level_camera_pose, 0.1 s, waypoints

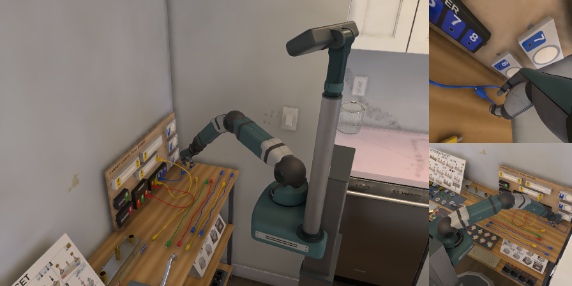R -144 1051 1729, 10 98 17, -74 -4 68, 14, tips 15 26 124, 16 67 125, 6 44 74. Camera 1940, 0 47 89, 100 0 0
R464763682510598517426496568014t500500500i500500500m500500500

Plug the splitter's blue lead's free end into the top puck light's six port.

R463765681509598516427496568006t500504499i500497499m500500499
